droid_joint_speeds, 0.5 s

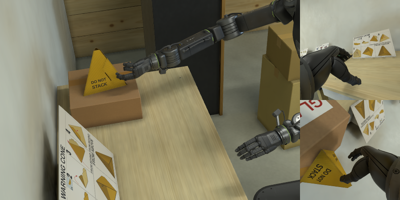R joints 50 40 -56 73 -20 -19 -11, 747 -297 194, 86 -51 -7, 50 86 -10, 57, tips 13 4 105, 20 74 105, 5 74 105, -8 34 56, -18 33 50. L joints -19 39 -32 137 -54 -61 108, 409 191 125, 74 -19 -65, -63 -55 -55, 70, tips 12 2 104, 18 -80 105, 3 -81 105, -11 -81 102, -23 -81 89. Torso joints 753. Base. Camera 812 1213 1144, -9 -80 -59, -98 16 -8

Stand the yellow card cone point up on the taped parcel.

[-0.10, 0.24, -0.09, 0.76, 0.08, -0.55, 0.00, 0.28, 0.000, 0.000, 0.000, 0.000, 0.000, 0.000, 0.000, 0.000, 0.000, 0.000, 0.000, 0.000, 0.000, 0.000, 0.000, 0.00, 0.00, 0.00, 0.00, 0.01, 0.00, -0.01, 0.13, 0.000, 0.000, 0.000, 0.000, 0.000, 0.000, 0.000, 0.000, 0.000, 0.000, 0.000, 0.000, 0.000, 0.000, 0.000, -0.002, 0.000, 0.000, 0.000]
